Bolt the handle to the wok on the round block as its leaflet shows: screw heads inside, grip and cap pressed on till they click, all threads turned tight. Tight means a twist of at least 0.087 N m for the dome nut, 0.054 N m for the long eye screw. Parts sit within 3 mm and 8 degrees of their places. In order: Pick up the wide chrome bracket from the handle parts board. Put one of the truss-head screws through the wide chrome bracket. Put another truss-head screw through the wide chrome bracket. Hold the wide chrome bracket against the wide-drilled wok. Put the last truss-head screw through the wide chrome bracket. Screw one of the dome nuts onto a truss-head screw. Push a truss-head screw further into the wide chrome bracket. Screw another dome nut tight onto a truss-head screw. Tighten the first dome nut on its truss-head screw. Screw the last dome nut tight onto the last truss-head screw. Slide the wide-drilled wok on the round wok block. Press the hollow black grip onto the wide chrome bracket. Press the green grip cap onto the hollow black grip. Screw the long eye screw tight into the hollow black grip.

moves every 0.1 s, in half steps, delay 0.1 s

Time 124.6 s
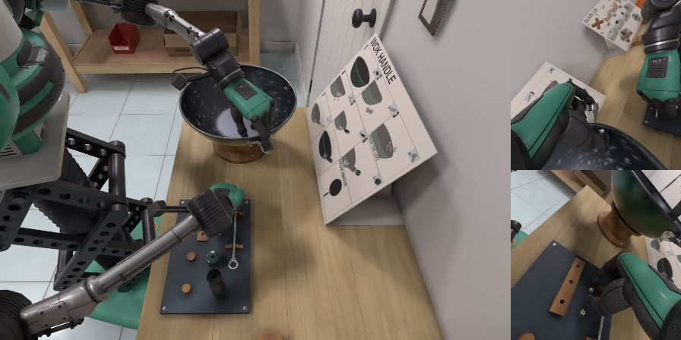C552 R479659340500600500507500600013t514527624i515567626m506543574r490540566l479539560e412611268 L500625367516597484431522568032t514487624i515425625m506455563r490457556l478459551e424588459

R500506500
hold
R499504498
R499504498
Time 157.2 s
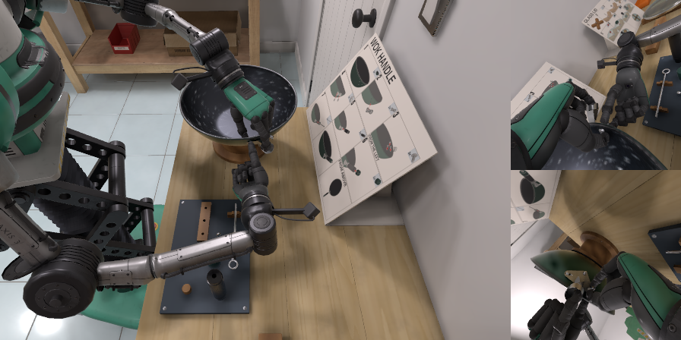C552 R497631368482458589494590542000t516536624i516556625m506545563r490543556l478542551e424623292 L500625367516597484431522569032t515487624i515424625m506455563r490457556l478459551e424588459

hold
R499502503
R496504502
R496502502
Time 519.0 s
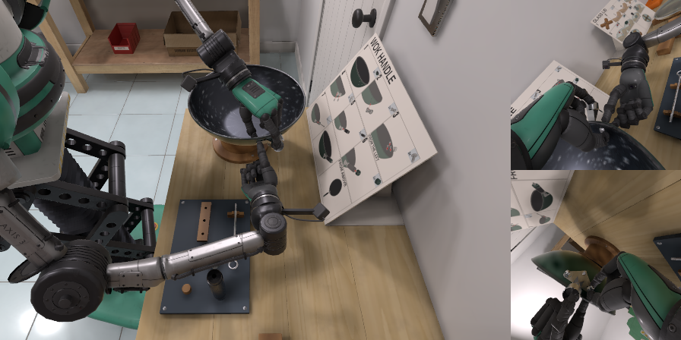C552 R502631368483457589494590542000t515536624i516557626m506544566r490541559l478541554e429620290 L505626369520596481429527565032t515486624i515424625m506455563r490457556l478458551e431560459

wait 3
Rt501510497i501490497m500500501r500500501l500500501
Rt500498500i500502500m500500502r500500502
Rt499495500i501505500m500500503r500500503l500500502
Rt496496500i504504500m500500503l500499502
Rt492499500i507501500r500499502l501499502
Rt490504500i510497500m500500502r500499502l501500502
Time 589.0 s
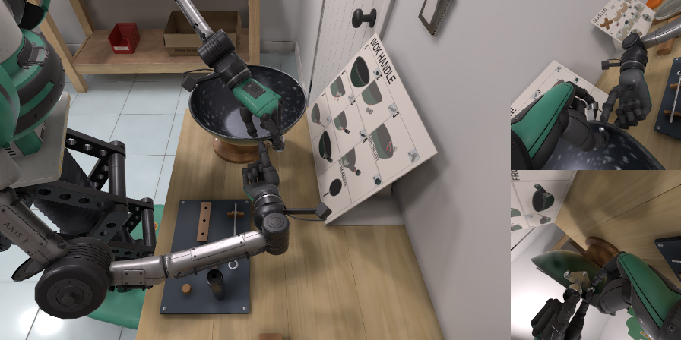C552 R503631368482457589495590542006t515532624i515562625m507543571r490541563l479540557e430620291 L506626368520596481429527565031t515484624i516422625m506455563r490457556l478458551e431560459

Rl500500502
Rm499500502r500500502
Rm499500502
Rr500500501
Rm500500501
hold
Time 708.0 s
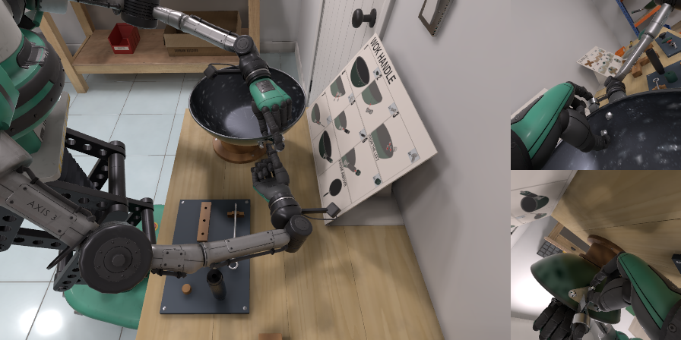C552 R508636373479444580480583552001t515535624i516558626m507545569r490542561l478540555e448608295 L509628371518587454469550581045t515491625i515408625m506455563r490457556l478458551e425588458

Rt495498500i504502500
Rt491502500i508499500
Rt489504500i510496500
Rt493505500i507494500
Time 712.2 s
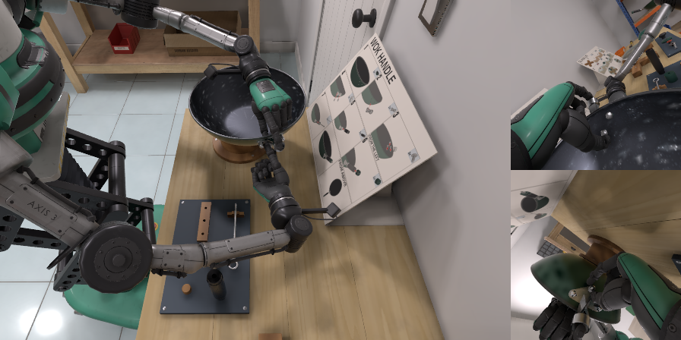C552 R508636373479444580480583552000t507537624i525558626m507545569r490542561l478540555e448608295 L509628371518587454468550581045t515491625i515408625m506455563r490457556l478458551e425588458

Rt508496500i492503500
Rt499500500i501499500m500500501
Rt500499501i499500500m500499503r500498503l501499503
Rt502498501i498501500m499499505
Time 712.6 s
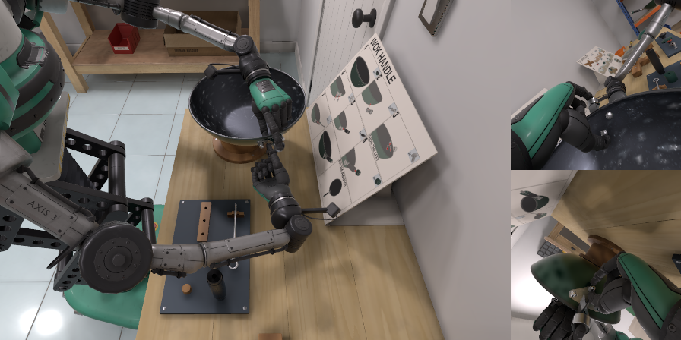C552 R508636373479444580480583552003t511535624i520560626m507544570r490542562l478540556e448608295 L509628371518587454468550581045t515491625i515408625m506455563r490457556l478458551e425588458

Rr500498503l501499503
Rt504497501r500500502
Ri499500500r500500502l500500501
Rt502497501l500500501
Rt502497500
hold
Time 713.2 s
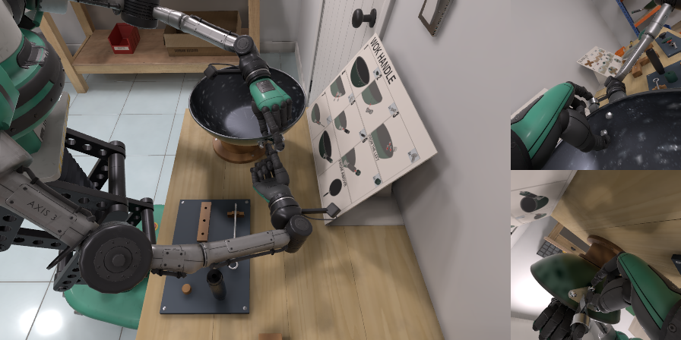C552 R508636373479444580480583552005t515533624i516562626m506544574r490540566l479539560e448608295 L509628371518587454468550581045t515491625i515408625m506455563r490457556l478458551e425588458

Rt502496500
hold
Rt500497501
Rt499498501
hold
hold
Rt498498501
hold
Rt498498500
Rt498498500
Rt497497500
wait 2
Rt497498500
Rt496498500
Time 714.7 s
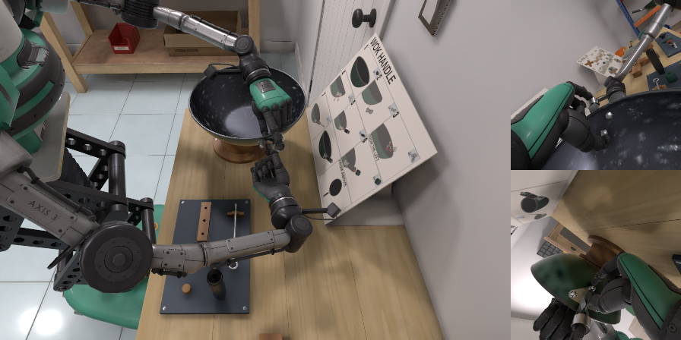C552 R508636373480444580480583552005t515532624i516562626m506544574r490540566l479539560e448608295 L509628371518587454468550581045t515491625i515408625m506455563r490457556l478458551e425588458

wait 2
R500500500500494496500
R502500499500488491500
R504500498501490493500
R502500499
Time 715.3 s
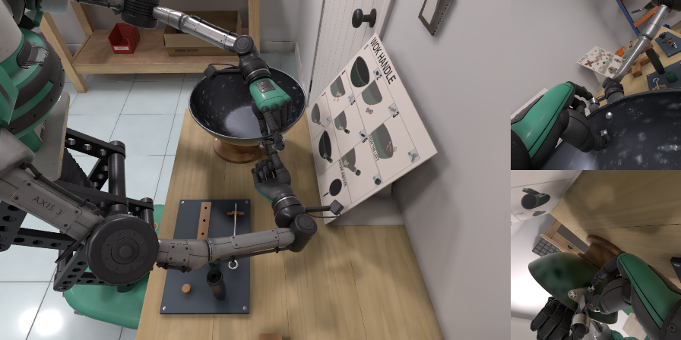C552 R508636373473445579480583551006t513532624i516562626m506544574r490540566l479539560e451607299 L509628371518587454468550581045t515491625i515408625m506455563r490457556l478458551e425588458

hold
Rt501499501
hold
Rt502499500
Rt502501500i500499500
Rt501506500i500494500
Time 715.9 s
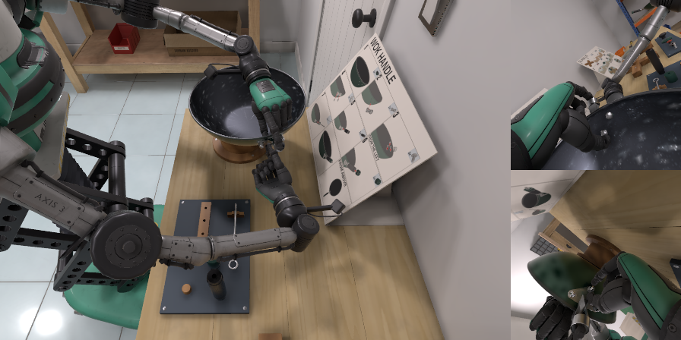C552 R508636373473445579480583551006t514532624i516561626m506544574r490540566l479539560e451607299 L509628371518587454468550581045t515491625i515408625m506455563r490457556l478458551e425588458

hold
Rt500506500i500494500
Rt501503499i501497499
Rt501507497i501493497m500500499r500500499l500500499
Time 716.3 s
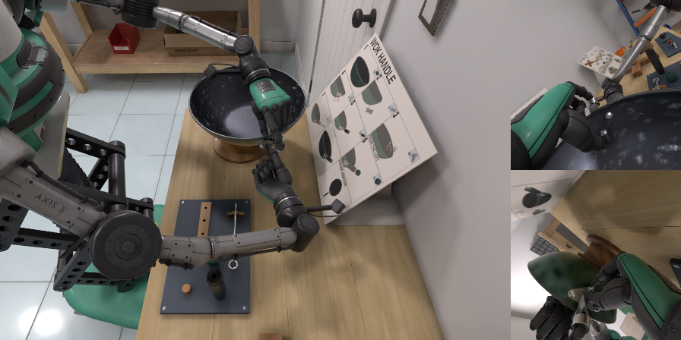C552 R508636373473445579480583551001t515535625i516557626m506544574r490540566l479539560e451607299 L509628371518587454468550581045t515491625i515408625m506455563r490457556l478458551e425588458

Rt501512496i502489496m501500497r500500497l500500497
Rt501514495i502487495l501500497
Ri502488496m500500497r500500497
Rt502513496m500500497r500500497l501501497
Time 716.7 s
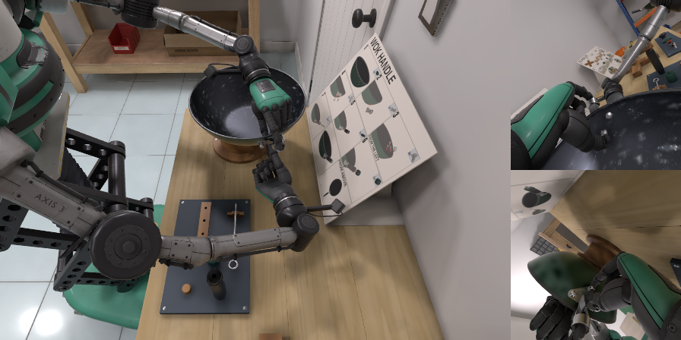C552 R508636373473445579480583551000t514536624i516556625m507544572r490540563l479539557e451607299 L509628371518587454468550581045t515491625i515408625m506455563r490457556l478458551e425589458

Rm500500497
Rt502510497i502490497m500500497r500500497
Rt502507498i501494498m500500497r500500497l500500498
Rt502506498i501495498m500500497r500501498
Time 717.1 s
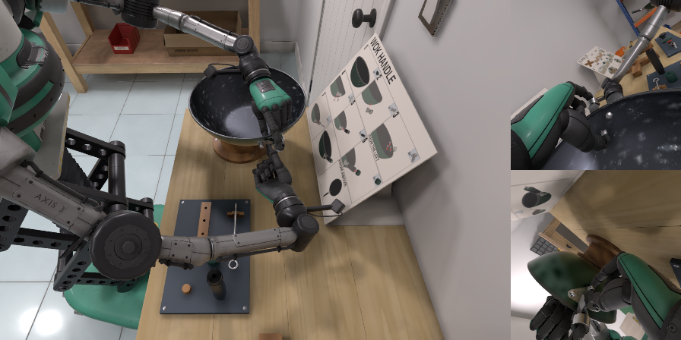C552 R508636373473445579480583551000t514536624i516556626m506544568r490540560l479540554e451607299 L509628371518587454468550581045t515491625i515408625m506455563r490457556l478458551e425589458

Rl500501499
Rr499502500
Li500515501
hold
Rt501508498m500500501
Ri501494498
Ri501493498m500501500
Rm500500499r500500499
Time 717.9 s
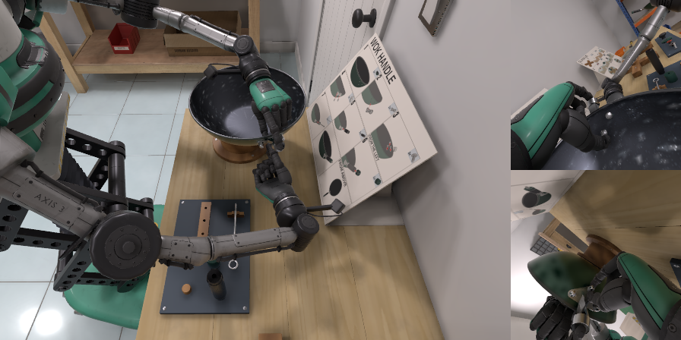C552 R508636373473445579480583551000t515535625i516557626m507544565r490542558l479541553e451607299 L509628371518587454469550581045t515491625i515408625m506455563r490457556l478458551e425589458

hold
Rt502509498m500500499
Rl500500499
Ri501492498r500501499
Rt502513496i502487496r500500501
Rt501505498i501496498m500500501l500500502
Rt500495500i501505500m500500503r500499503
Rt498495500l501500503
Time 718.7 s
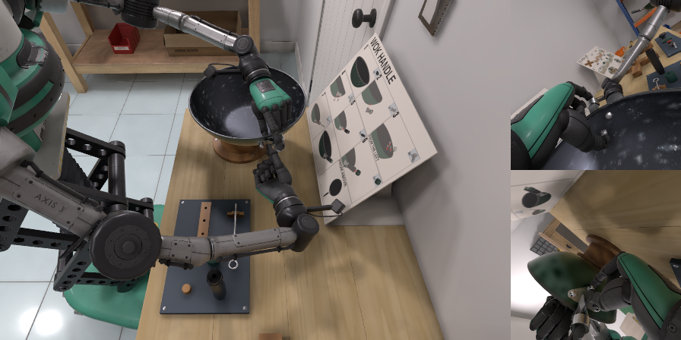C552 R508636373473445579480583551002t515534625i516557625m507544566r490542559l478541554e451607299 L509628371518587454469550581045t515491625i515408625m506455563r490457556l478458551e425589458

Rt495497500i505503500m500500503r500499502
Rt491502500i508498500m500500502r500500502l501499502
Rt490505500i509495500m500500502r500500502
Rt493506500i505494500m500500502
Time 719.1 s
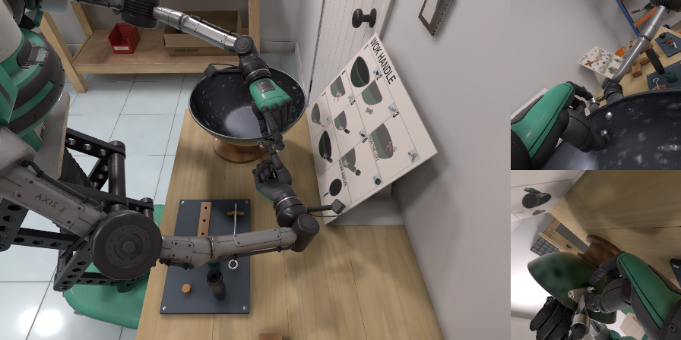C552 R508637373473445579480583551002t507534625i525558626m507544569r490541562l479540556e451607299 L509628371518587454469550581045t515491625i515408625m506455563r490457556l478458551e425589458

Rt501507500i500493499r500500501l500500501
Rt508510499i496489497r500500501
Rt511511498i495488496m500500501l500500501
Rt510506499i496492497r500500501
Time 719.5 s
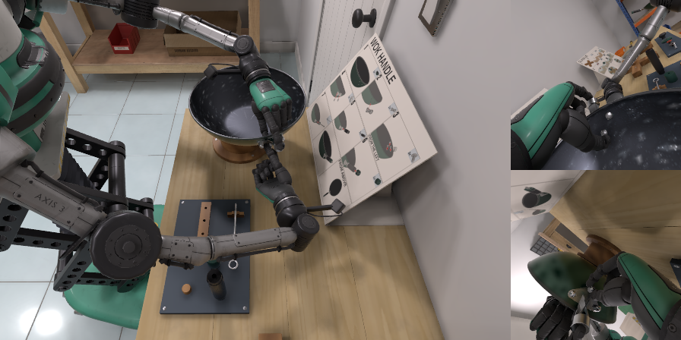C552 R508636373473445579480583551000t507540625i525552625m507544571r490541563l479540557e451607299 L509628371518587454469550581045t515491625i515408625m506455563r490457556l478458551e425589458

Ri496493497
hold
Rt510508497i497492496m500500501
Ri497491496l500500501
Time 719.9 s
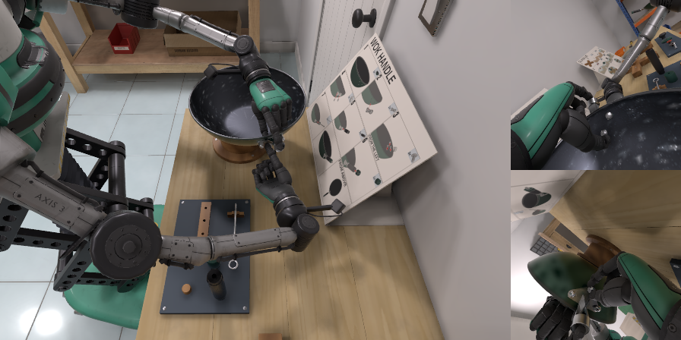C552 R508636373473445579480583551000t509538625i522554626m507544572r490541564l479540558e451607299 L509628371518587454469550581045t515491625i515408625m506455563r490457556l478458551e425589458

Rt510510496r500500501
Ri497489496
Rt509512496
hold
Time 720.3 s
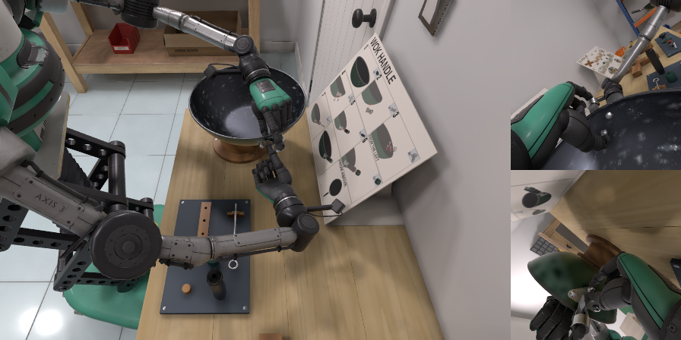C552 R508636373473445579480583551000t513536625i516556626m507544572r490541565l479540559e451607299 L509628371518587454469550581045t515491625i515408625m506455563r490457556l478458551e425589458

Rt503498500i500502500
Rt501495500i499505500 Li501515501
Rt500495500i500505500
Rt497497500i503503500
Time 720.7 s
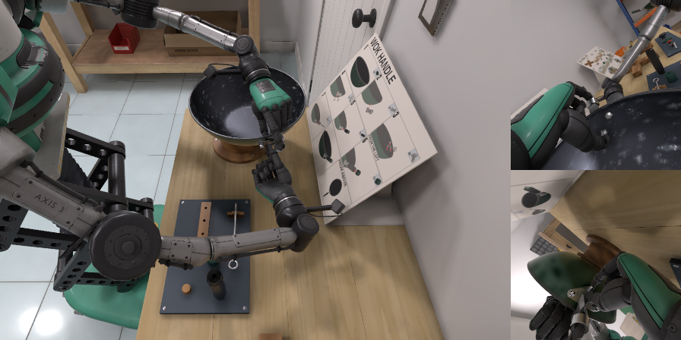C552 R508636373473445579480583551003t515533625i516559626m507544572r490541565l479540559e451607299 L509628371518587454468550581045t515491625i515408625m506455563r490457556l478458551e425589458

Rt492500500i508500500
Rt489504500i510496500
Rt490505500i508495500
Rt497506500i503493499
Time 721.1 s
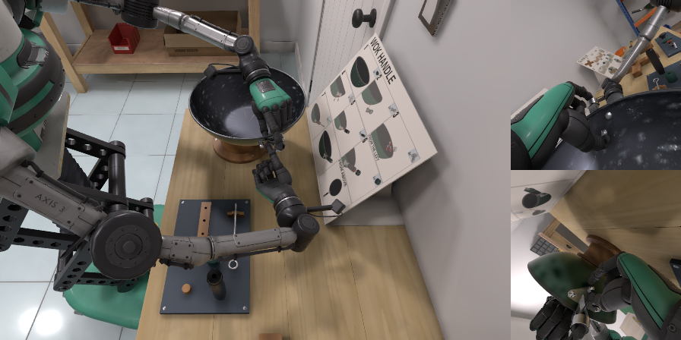C552 R508637373473445579480583551002t507535625i525558626m507544572r490541565l479540559e451607299 L509628371518587454468550581045t515491625i515408625m506455563r490457556l478458551e425589458

Rt505509499i497490497
Rt510512498i494488496
Rt511507499i495491497
Ri496492498
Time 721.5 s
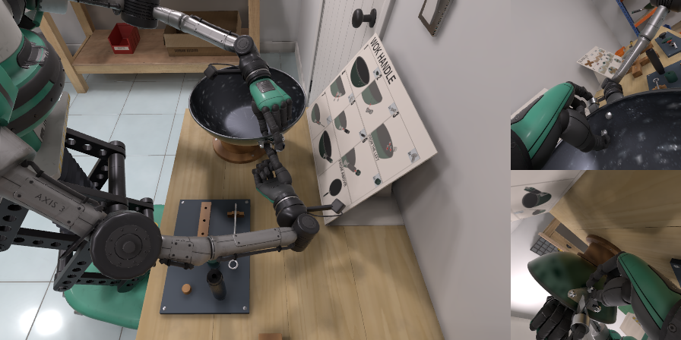C552 R508636373473445579480583551000t507540625i524553625m507544572r490541565l479540559e451607299 L509628371518587454468550581045t515491625i515408625m506455563r490457556l478458551e425589458

Ri497492497
Rt509508497
Rt509509497i497491496
Rt509510496i497490495
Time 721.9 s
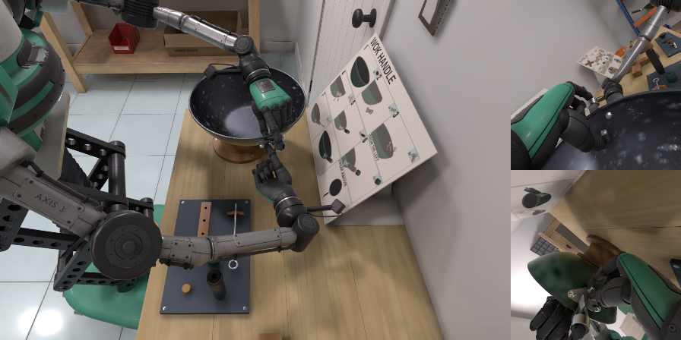C552 R508636373473445579480583551000t510538625i521554626m507544572r490541565l479540559e451607299 L509628371518587454468550581045t515491625i515408625m506455563r490457556l478458551e425589458

Rt510511496
hold
hold
Rt502498500i499501500
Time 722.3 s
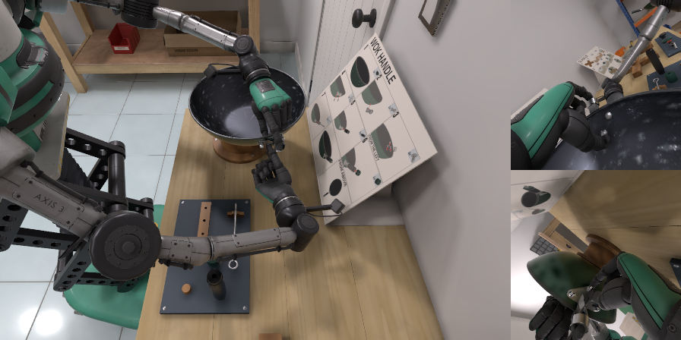C552 R508636373472445579480583551000t514537625i517555625m507544572r490541565l479540559e451607299 L509628371518587454468550581045t515491625i515408625m506455563r490457556l478458551e425589458

Rt502495500i499504500
Rt502494500i499505500
Rt499496500i501504500
Rt494499500i506501500
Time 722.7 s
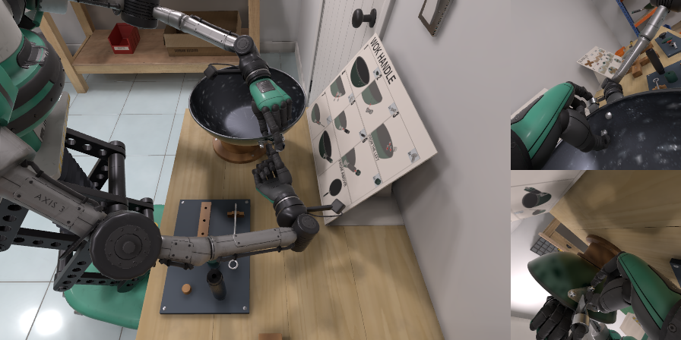C552 R508636373473445579480583551006t516532625i516560626m507544572r490541565l479540559e451607299 L509628371518587454468550581045t515491625i515408625m506455563r490457556l478458551e425589458

Rt489503500i509498500
Rt489505500i510495500
Rt494506500i505494500
Rt502508500i499491499
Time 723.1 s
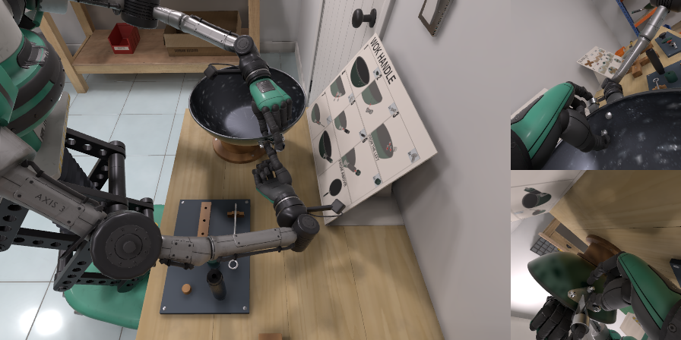C552 R508636373473445579480583551001t505535625i526557626m507544572r490541565l479540559e451607299 L509628371518587454468550581045t515491625i515408625m506455563r490457556l478458551e425589458

Rt509511499i495488497
Rt510511498i494488496
Rt510506499i496492497
hold
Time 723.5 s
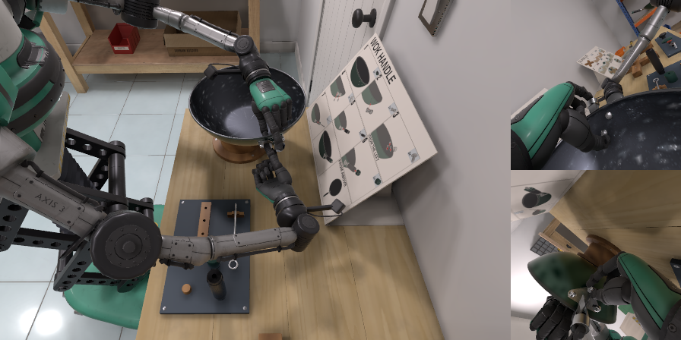C552 R508636373473445579480583551000t507541625i523553626m507544572r490541565l479540559e451607299 L509628371518587454468550581045t515491625i515408625m506455563r490457556l478458551e425589458

Rt510506498i497492496
Rt510508497
Rt510509497i496491496 Lt501482498
Rt510510497
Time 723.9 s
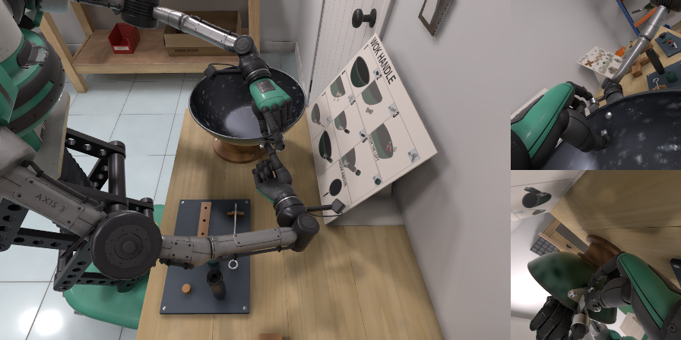C552 R508636373473445579480583551000t509538625i520555626m507544572r490541565l479540559e451607299 L509628371518587454468550581045t515491625i515408625m506455563r490457556l478458551e425589458

Rt510511496
hold
hold
Rt502496500i498503500
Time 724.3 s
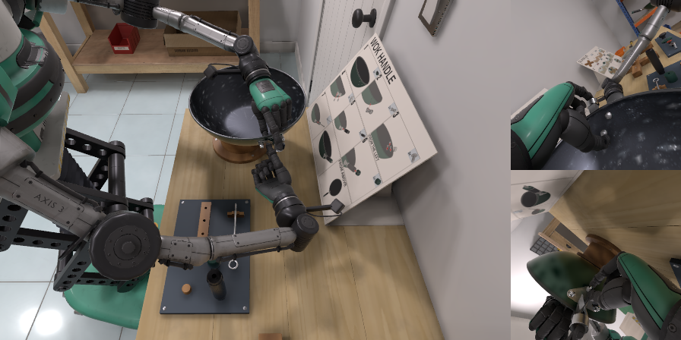C552 R508636373472445579480583551000t514537625i517555626m507544572r490541565l479540559e451607299 L509628371518587454468550581044t515491624i515408625m506455563r490457556l478458551e425589458

Rt502494500i498506500
Rt501494500i499506500
Rt497497500i504503500
Rt491501500i508499500
